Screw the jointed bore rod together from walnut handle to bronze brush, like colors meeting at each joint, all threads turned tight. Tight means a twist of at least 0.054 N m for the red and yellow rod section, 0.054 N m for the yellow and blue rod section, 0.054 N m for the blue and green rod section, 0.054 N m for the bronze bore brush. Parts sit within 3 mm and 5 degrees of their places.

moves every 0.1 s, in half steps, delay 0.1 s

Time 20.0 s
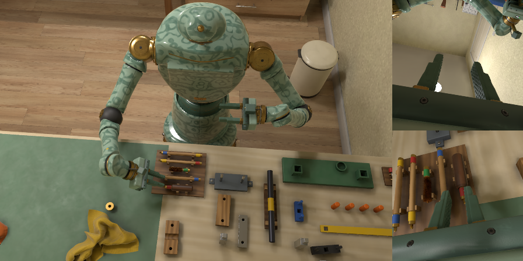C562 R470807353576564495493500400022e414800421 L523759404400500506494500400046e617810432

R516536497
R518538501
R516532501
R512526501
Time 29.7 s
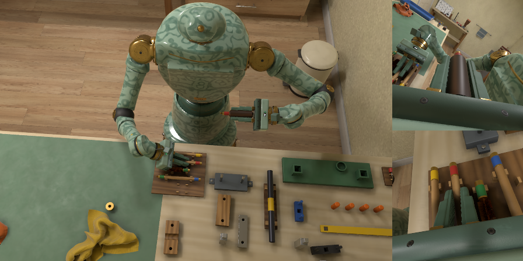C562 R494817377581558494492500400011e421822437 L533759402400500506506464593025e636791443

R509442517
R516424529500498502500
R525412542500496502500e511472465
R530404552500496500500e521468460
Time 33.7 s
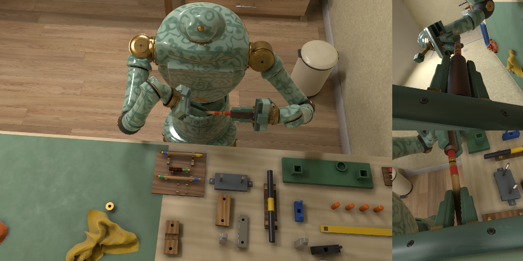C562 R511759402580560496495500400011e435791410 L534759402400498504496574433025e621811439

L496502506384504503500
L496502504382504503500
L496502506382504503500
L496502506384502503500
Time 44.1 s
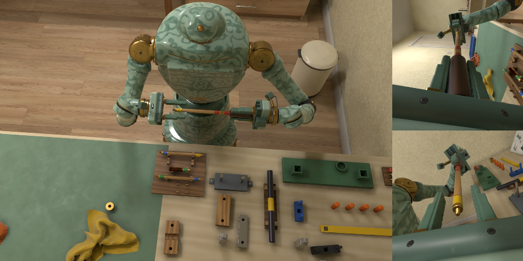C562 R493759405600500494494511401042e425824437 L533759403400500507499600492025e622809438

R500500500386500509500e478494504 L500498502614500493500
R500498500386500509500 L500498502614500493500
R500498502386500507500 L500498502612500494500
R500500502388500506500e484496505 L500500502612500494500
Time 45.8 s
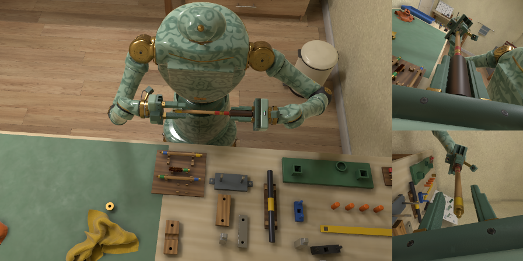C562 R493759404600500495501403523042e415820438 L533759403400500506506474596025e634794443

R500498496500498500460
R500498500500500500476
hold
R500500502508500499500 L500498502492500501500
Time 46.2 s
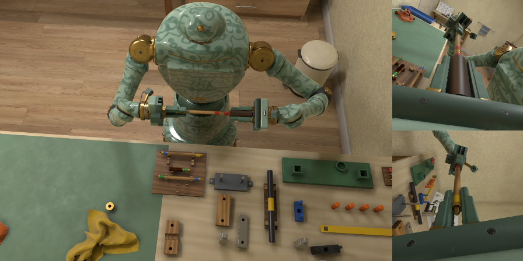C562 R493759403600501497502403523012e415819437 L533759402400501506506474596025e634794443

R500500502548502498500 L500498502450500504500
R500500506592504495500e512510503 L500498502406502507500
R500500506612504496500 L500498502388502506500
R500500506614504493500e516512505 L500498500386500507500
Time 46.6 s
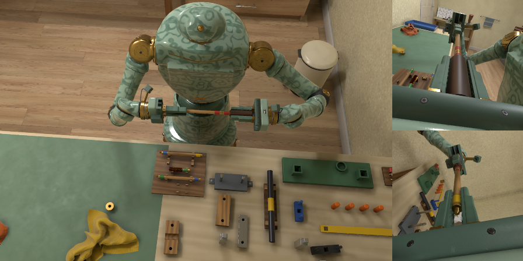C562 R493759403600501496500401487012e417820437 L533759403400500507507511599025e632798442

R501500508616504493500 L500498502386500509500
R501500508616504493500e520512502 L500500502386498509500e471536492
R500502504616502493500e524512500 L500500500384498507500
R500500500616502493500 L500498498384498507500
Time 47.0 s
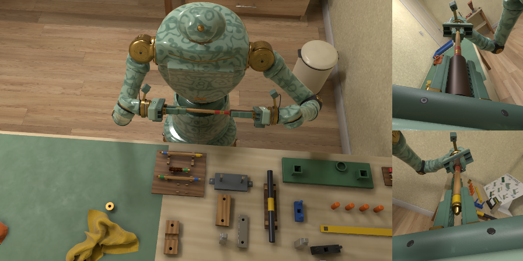C562 R494759405600500494495447415012e421822438 L533759403400500507504583556025e626805440

R498498502616500493500e524506496 L500498500384498507500
R498498502616500493500 L500500502384498507500
R500500502614500493500 L500500502384500507500
R500500502614500491500e530506494 L500500502384500505500
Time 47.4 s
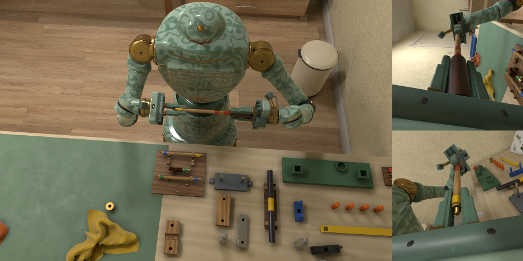C562 R494759405600500493493532406012e426824437 L533759403400499507497596471025e621811438

R500498502616500491500 L500500502384500505500
R500498500616498491500e534504493 L500500502384500505500
R500498500616498491500 L500500502384500505500
R500498502616500491500e536504495 L500500502384500505500e483508491
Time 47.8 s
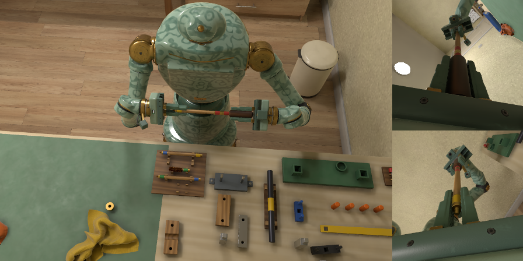C562 R494759405600500493496589454012e432826436 L533759402400499507494548413025e617814437

R500498502616500491500 L500500502386502505500
R500498502616500491500e540502495 L500500502384500505500
R500498502614500491500 L500498502384500507500
R500498502616500491500 L500498500384500507500
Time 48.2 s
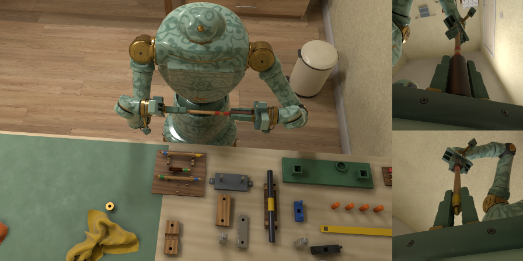C562 R494759405600500493503587550012e440826435 L533759403400500507494453412025e614816436

R500498500616500489500e544498497 L500498500384498507500
R500498500614500489500 L500498500386498509500
R500498502602500492500 L502498500396498508500e488508499
R500500502586500492500 L500498500414498506500
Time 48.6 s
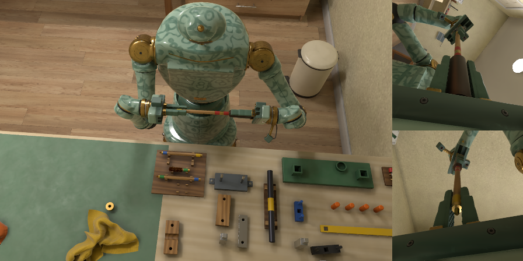C562 R494759404600500493507517598012e449826434 L533759403400501508497402479025e612816434

R500500502552500494500 L500498498448496506500
L500498498480496503500
R500498502
hold
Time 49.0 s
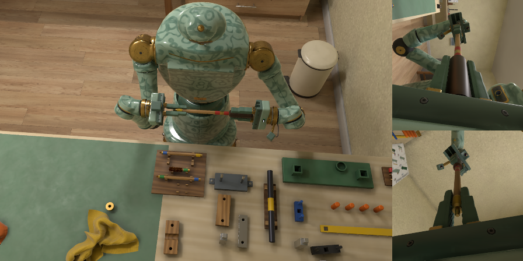C562 R494759404600500493506477597012e453826434 L533759403400501509501402520025e611817434

R500498502500500500524
hold
R500500502
hold
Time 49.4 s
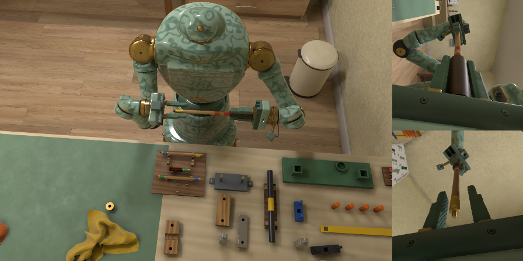C562 R494759404600500493506477597036e453826434 L533759402400501507501402521025e611817434

R498498502496500500500 L502498502504500500500
R486498503474500502500e488500497 L514498501528500498500
R474500502448500506485e468500498 L528500500554500498500
R468508498425500510500e446502502 L538500499578500496500
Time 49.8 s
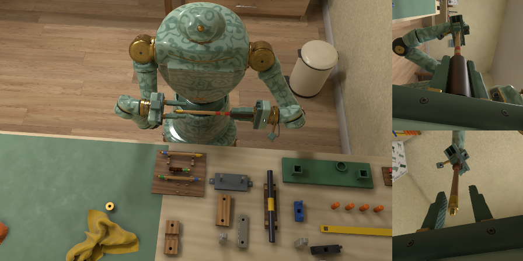C562 R493759405600500493506480598036e452826434 L534759402400501507500401517025e612817435

R469518494411498515500e434504507 L544498499592500495500
R481532487405494521500e429500509 L548498498600500494500
R493544483404492527500e427496512 L550498498602500494500
R496550478406488529500e427492512 L550498498602500494500
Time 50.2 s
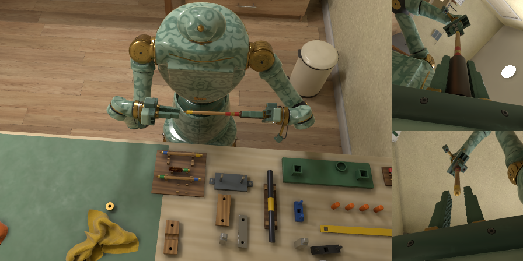C562 R487763403600507494502547588021e438826435 L544759402400500507496415448025e618815440

R496552476408484531500e429486509 L548498498602500494500
R498552476408480531500e434480507 L546498499602500494500
R498552476408476531500e438476505 L544498499602500494500
R498552476410472531500e442474502 L534500499602500494500
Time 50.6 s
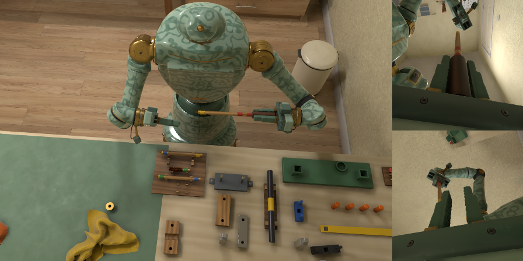C562 R486775398597525495478591535021e423823437 L555759401400500507493477403025e625810446

R496552476410468531500e448470500 L524498500602500494500
R496552476412462531500e454468495 L512498501602500494500
R496552476414458531500e459466493 L504498500602500494500
R498552476416456530500e465468495 L500500500602500494500
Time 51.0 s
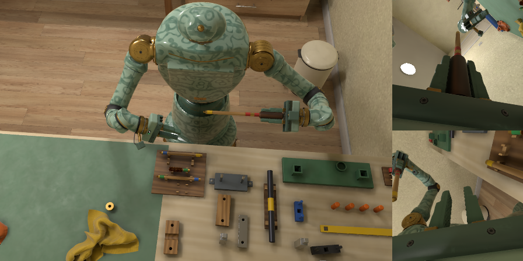C562 R486787392590544495458583464021e411816437 L561759401400500507494552415025e632804451

R500550480420454526500e473472494 L500500502602500494500
R509550485423450522500e482482499 L500498502602500494500
R515550489427450516500e490494503 L500498500602500492500
R520542495436458509500 L500498502602500492500
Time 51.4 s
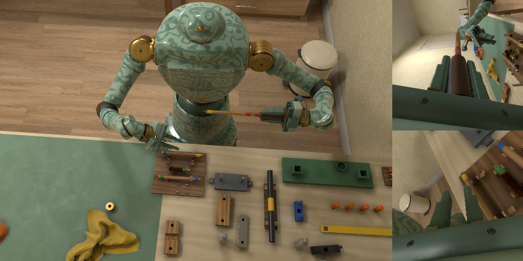C562 R486799387582557495469536412021e405811436 L561759401400499507498597477025e638796455

R518534499452468504500 L500500502594500495500
R510518501472480502500 L500498502558500498500
L500498500520500498500
hold
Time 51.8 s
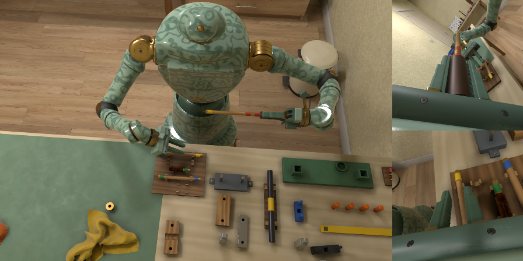C562 R490806387581559494492500400021e405811437 L561759401400500507502592540025e642786459

hold
R508518499 L500498502548500498500
R516536499500502500500 L500498502596500495500
R518540499 L498500502612500492500
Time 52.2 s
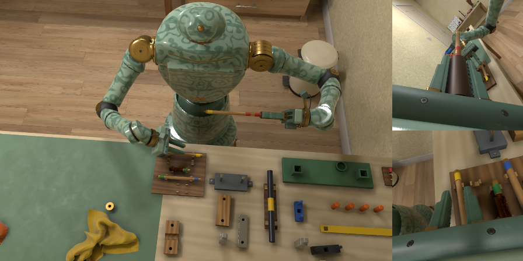C562 R490808386581559494492500400021e405812437 L561759401400500507503584554025e643784459

R514532499 L498500502612500494500
R510526501 L500498502614498493500
R508518501 L500498502614500493500
R506510500 L500498502612500494500
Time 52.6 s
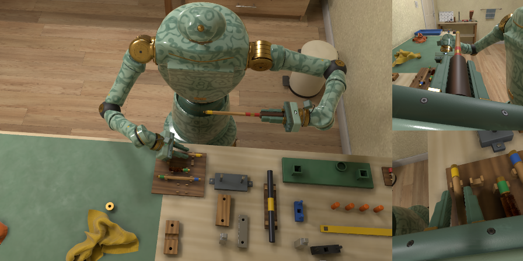C562 R494816386580559493492500400021e407815439 L561759401400500506506513599025e645773462

R502506500502500500479 L500498500606500494500
L500500502566500497500
R500500502500500500500
L500498502502500500500
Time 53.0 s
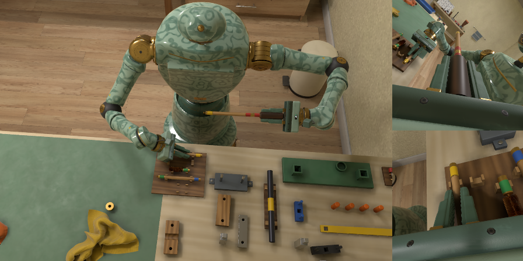C562 R494817386581559494492500400011e408816439 L561759401400500506505445583025e646770462

hold
hold
hold
R500484502
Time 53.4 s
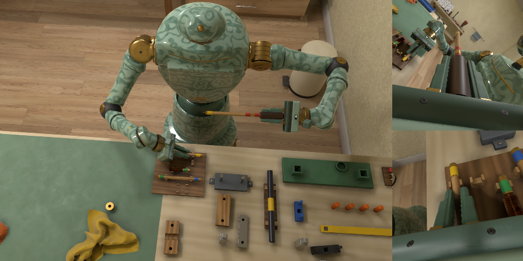C562 R494817386581559493492500400011e408816439 L561759401400501506505444583025e646770462

R498466506
R497442514e497484482
R494424523500498500500e496476478
R492410533e492466475
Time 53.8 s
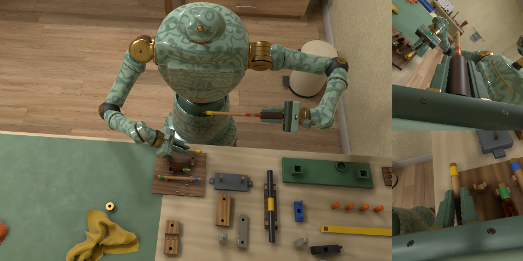C562 R494808388580559493492500400011e407814437 L561759401400501506505444583025e646770462

R491402539498496500500e490460471
R489398541e493456466
R491398541
R493396541
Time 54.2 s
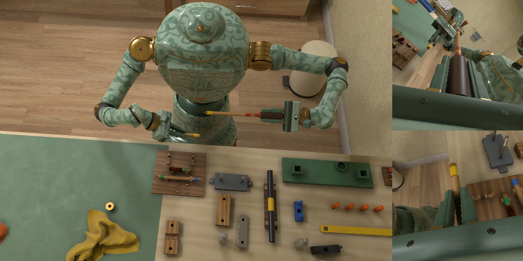C562 R492787396580559494493499400011e405805431 L561759401400501506505444583025e646770462

R493398539
R498412530
R504426522e519452464
R509446513
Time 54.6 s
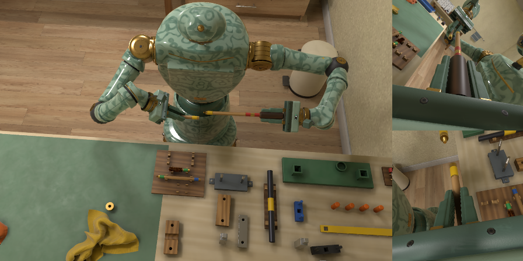C562 R491766403580559494494499400011e406793423 L561759401400501506505444583025e646770462

R512468505
R508484501500500500500
hold
hold
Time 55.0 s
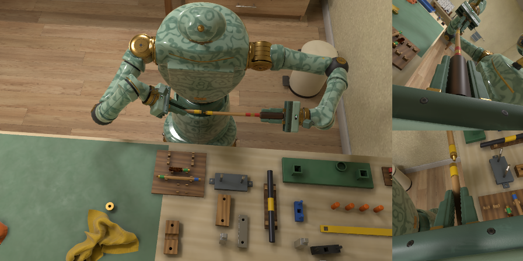C562 R493760404580559495494500400011e409787418 L561759401400501506505444583025e646770462

hold
R500496498
R502494494
hold
R504498498
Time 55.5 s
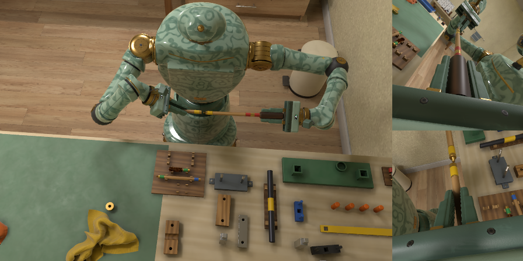C562 R493759403580559495494500400011e409786418 L561759401400501506505444583025e646770462

R504498500
R504500502
R506500502
R508498501
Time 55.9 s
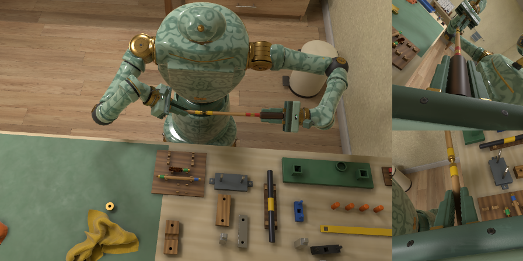C562 R494759403580559495494500400011e410786417 L561759401400501506505444583025e646770462

R510498501
R510498501
hold
R502500500 L498498500492500501500
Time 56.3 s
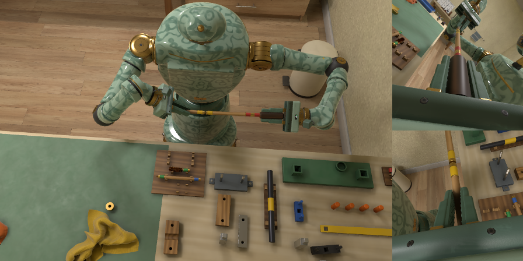C562 R496759403580559495494500400011e411786416 L561759401400500507505444583025e646770462

R502500500 L498498502452500504500
L498498502408500505500
L498498502388500506500
R502500502500502500500 L498498502384500509500
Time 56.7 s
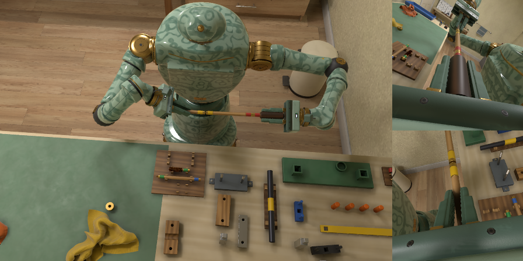C562 R496759403580559495494500400011e411786416 L561759401400501506506476597025e646771462

L498500502382502509500
L498498502384502509500e493534490
L496498504384500509500
L496498504382500509500
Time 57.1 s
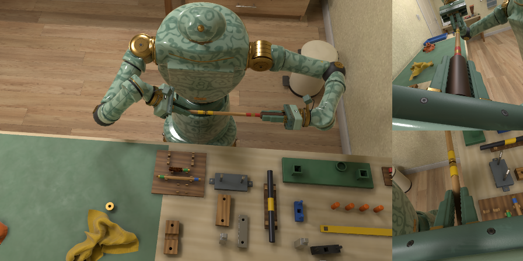C562 R496759403580559495494500400011e411786416 L561759400400500506505560580025e645777461

L498498504382502509500
L498498504384502507500
L496500504384502507500
L496500504384502507500
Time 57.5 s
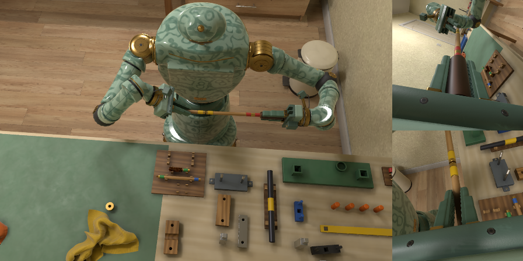C562 R496759403580559495494500400011e411786416 L561759400400500506500600504025e640791458

L496500504384502507500
L498500502384502507500
L498500502384502507500
L496500502384502505500
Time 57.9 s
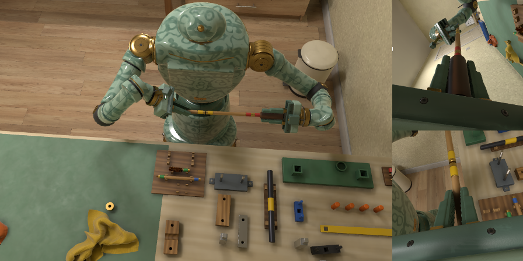C562 R496759403580559495494500400011e411786416 L561759400400499506495566425025e634802453

L496500504384502505500
L496500504384502505500
L498500502384502505500
L498500502384502505500
